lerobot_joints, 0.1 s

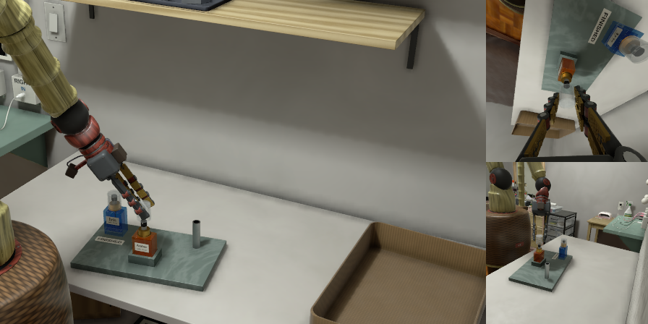R joints -10 -31 73 107 -68 29 119, 440 -54 164, 36 -40 -84, 75 67 0, 32. Torso joints 254. Camera -577 -1074 990, 73 52 -44, 59 -80 3
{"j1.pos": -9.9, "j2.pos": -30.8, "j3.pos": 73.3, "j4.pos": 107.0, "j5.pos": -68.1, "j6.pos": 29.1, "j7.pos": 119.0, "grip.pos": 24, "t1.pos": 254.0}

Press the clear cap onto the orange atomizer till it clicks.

{"j1.pos": -9.9, "j2.pos": -31.0, "j3.pos": 76.6, "j4.pos": 105.2, "j5.pos": -70.0, "j6.pos": 28.3, "j7.pos": 121.3, "grip.pos": 17, "t1.pos": 254.0}
